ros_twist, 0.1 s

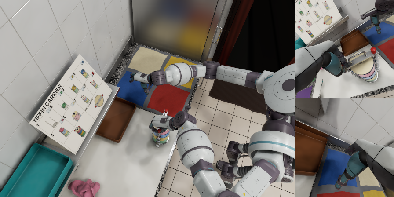R 901 -54 156, 13 -4 -99, 95 -29 13, 119, tips 21 -14 152, 30 130 154, 6 130 155. L 639 233 266, 1 1 -100, -100 -9 -1, 0, tips 17 -45 152, 30 -54 150, 6 -77 156. Base. Camera 496 763 1519, 20 -47 -86, -92 -39 0

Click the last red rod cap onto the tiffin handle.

right_twist: {linear: {x: 0.000, y: 0.000, z: 0.000}, angular: {x: 0.00, y: 0.00, z: 0.00}}
right_gripper: {position: 0.119}
right_thumb: {thumb_x: 0.000, thumb_y: 0.000, thumb_z: 0.000}
right_index: {index_x: 0.000, index_y: 0.000, index_z: 0.000}
right_middle: {middle_x: 0.000, middle_y: 0.000, middle_z: 0.000}
left_twist: {linear: {x: 0.000, y: 0.000, z: 0.000}, angular: {x: 0.00, y: 0.00, z: 0.00}}
left_gripper: {position: 0.000}
left_thumb: {thumb_x: -0.005, thumb_y: 0.011, thumb_z: 0.001}
left_index: {index_x: 0.000, index_y: 0.000, index_z: 0.000}
left_middle: {middle_x: 0.000, middle_y: 0.000, middle_z: 0.000}
cmd_vel: {linear: {x: 0.000, y: 0.000}, angular: {z: 0.00}}
